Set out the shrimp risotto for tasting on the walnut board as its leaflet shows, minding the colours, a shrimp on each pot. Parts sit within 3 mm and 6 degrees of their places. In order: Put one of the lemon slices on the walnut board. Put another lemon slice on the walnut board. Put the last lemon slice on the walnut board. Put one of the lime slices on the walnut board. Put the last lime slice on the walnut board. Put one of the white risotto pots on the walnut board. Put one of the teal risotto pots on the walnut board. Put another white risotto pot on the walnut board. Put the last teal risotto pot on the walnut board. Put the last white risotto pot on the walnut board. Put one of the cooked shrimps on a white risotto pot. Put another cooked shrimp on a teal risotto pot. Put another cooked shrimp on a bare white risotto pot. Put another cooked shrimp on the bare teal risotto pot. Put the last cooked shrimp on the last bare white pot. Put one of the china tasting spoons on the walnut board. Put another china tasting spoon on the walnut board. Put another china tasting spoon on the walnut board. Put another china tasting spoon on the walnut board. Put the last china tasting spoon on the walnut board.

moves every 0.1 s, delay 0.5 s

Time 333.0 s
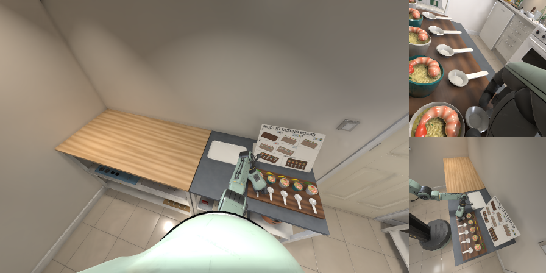C547 R590727346515599503544496410026t523524629i523586631m508554576r487552568e529649295

hold
R500495500
R500485500
R500474500500497500500m500500501
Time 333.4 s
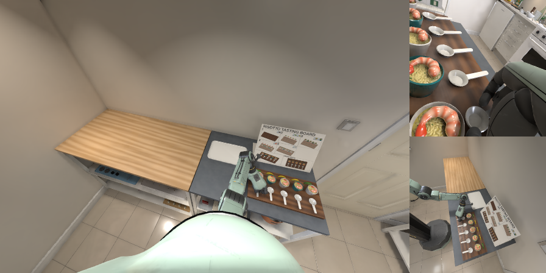C547 R590727346515599503544496410024t523526629i523586631m508553585r487550576e529649295

R500467500500492500500
R500462500500489500500
R500459499500486500500
R500459499500483500500
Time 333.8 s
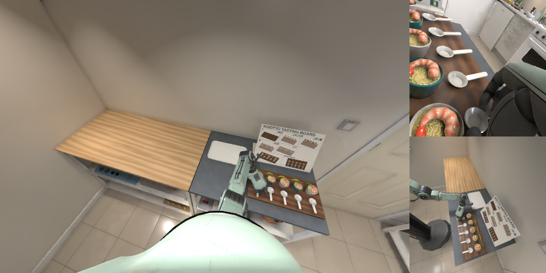C547 R590725346515599503544496410023t522527629i523586631m508552589r487548580e529649295

R500463500500484500500
R500470500499488499500
R500484500499493499500
hold
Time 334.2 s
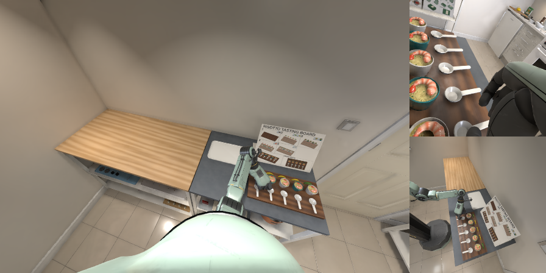C547 R591709346514599505555496417023t523527629i523586631m508552590r487548580e526653289

R500500501500500500500
hold
R500500500
hold
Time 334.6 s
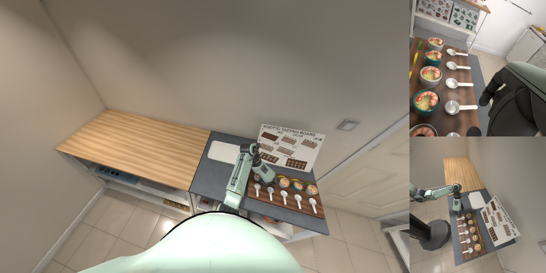C547 R590695346513599508571496430023t523527629i523586631m508552590r487548580e523657283

R508501499499494502500t499497500i499503499
R520503499497485505500t498493505i498507504
R529505499495479507500t496490511i497506508
R534506499495475508500t497490515i498510515
R535506498494473508500t499491514i499511515
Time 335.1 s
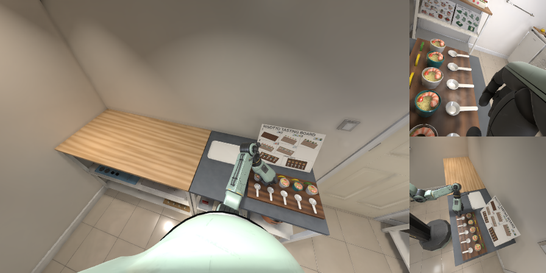C547 R590694346513599508572496431023t523527629i523586631m508552590r487548580e523657283

R535505499493473506500t502490509i500508509
R534505500492473505500t503490504i500510503
R533506499492472505500t500488502i500511501
R533506499492472504500t502488500i500513500
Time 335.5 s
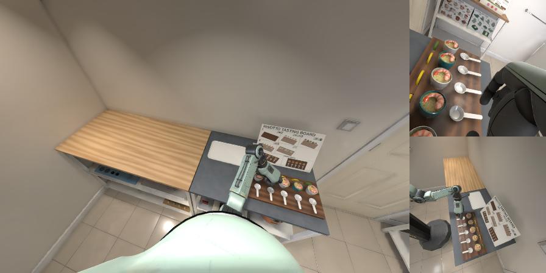C547 R598696345505600505584498446033t521520634i521592635m508552590r487548580e526657281

R533506499491473502500t501488500i500511500
R532505500491473501500t499492500
R531505500491473500500
R531506499491473499500
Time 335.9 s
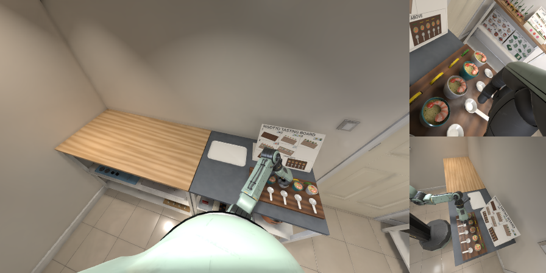C547 R613698344494600493599505484052t521507648i520604650m508552590r487548580e534654282

R530507499491472499500
R530506499491472498500
R530506499492473496500
R529506499493473495500
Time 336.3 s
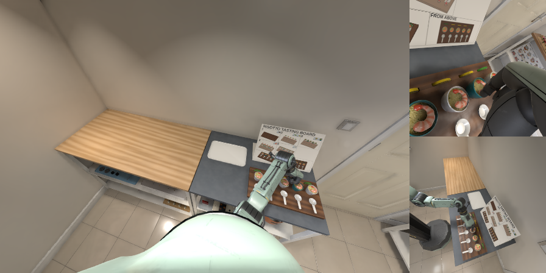C547 R625701343494597478597511520073t522494649i519620650m508552590r487548580e543650283

R529506498492472495500
R528508497493472494500
R528510497494473494500
R521515497495479495500
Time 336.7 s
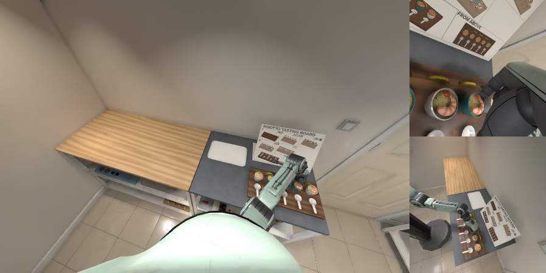C547 R641704342509592462578517560076t520491649i519621650m508552590r487548580e551645285

R512519499498488497500
R504516500500495498500
R501506500
hold
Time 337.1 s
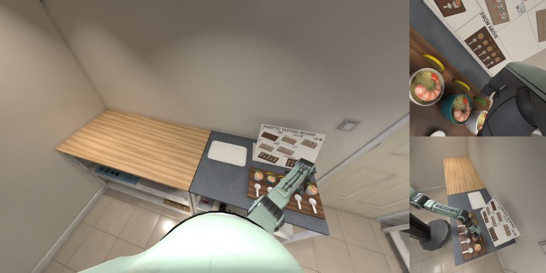C547 R655707341533585459548522585076t520491649i519621650m508552590r487548580e558640284

hold
hold
R500501500
R502505500
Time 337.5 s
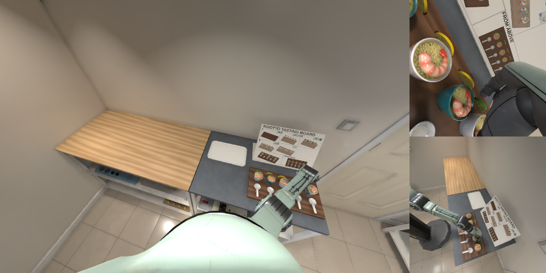C547 R662713341545581463531525592076t520491649i519621650m508552590r487548580e563637285

R504509500
R503510500
R501509500
R499507500
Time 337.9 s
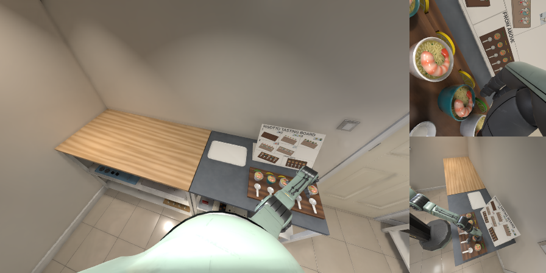C547 R662714341545581464531524592076t520491649i519621650m508552590r487548580e563637284

R498505501
R497503502
R497501501
R497500501
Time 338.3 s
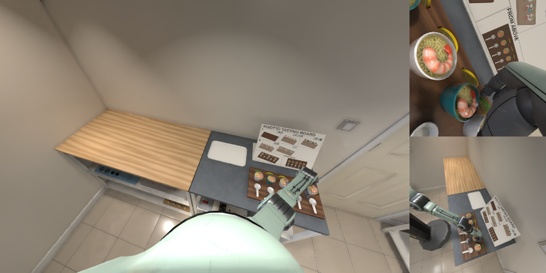C547 R663717340545581463531524592076t520491649i519621650m508552590r487548580e565635285

R497500501
R497500500
R497500500
hold
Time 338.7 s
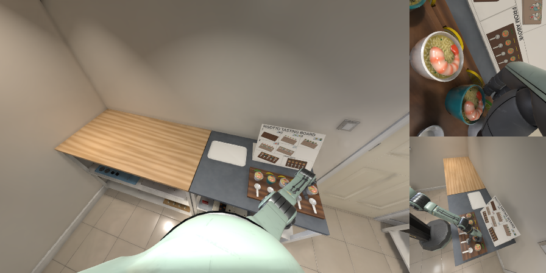C547 R663720341545581463531524592076t520491649i519621650m508552590r487548580e566634286

hold
R503498499
R505497499
R504498499
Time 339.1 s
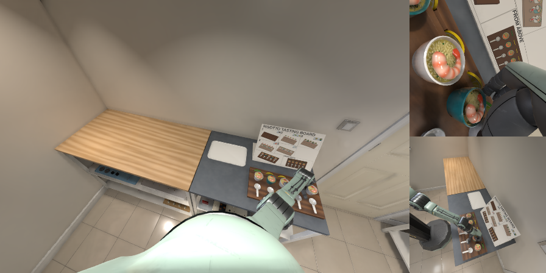C547 R661720341545581464531524592076t520491649i519621650m508552590r487548580e564635286

hold
hold
hold
hold
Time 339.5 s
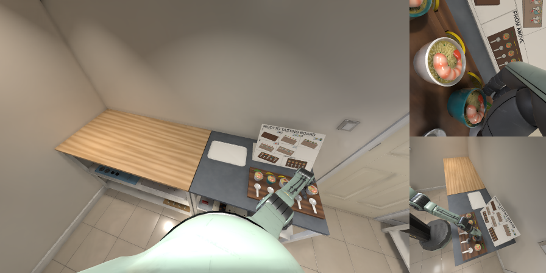C547 R661719341545581464531524592076t520491649i519621650m508552590r487548580e564635286

R500490500
R499480499
R494475497
R489474494
R485474492
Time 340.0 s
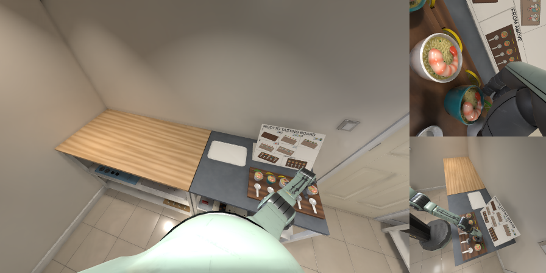C547 R662719341545581464531524592076t520491649i519621650m508552590r487548580e565634286

R482473490
R480473489
R478471488
R477469488
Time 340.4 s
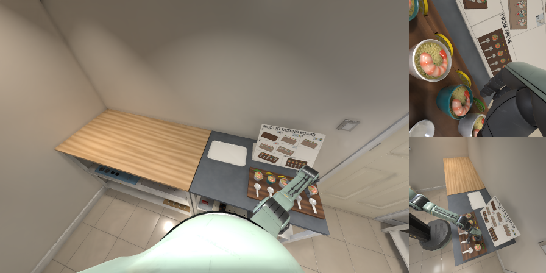C547 R660710340546581464531524592076t520491649i519621650m508552590r487548580e561639283

R479472489
R483478491
R491487494
hold
